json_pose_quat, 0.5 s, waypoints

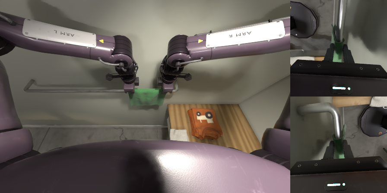R 457 -108 773, 16 0 -99, -99 0 -16, 23. L 458 76 772, 16 0 -99, 99 0 16, 23. Base. Head 0 58. Camera 126 0 1236, 53 0 -85, 0 -100 0
{"right": {"position": [0.457, -0.108, 0.773], "rotation": [0.055, -0.706, 0.704, -0.056], "gripper": 0.023}, "left": {"position": [0.458, 0.076, 0.772], "rotation": [0.055, 0.706, 0.704, 0.055], "gripper": 0.023}, "base": [0.000, 0.000, 0.000], "head": [0.000, 1.012]}

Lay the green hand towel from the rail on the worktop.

{"right": {"position": [0.457, -0.108, 0.780], "rotation": [0.054, -0.703, 0.707, -0.056], "gripper": 0.017}, "left": {"position": [0.457, 0.076, 0.779], "rotation": [0.055, 0.706, 0.704, 0.054], "gripper": 0.018}, "base": [0.000, 0.000, 0.001]}
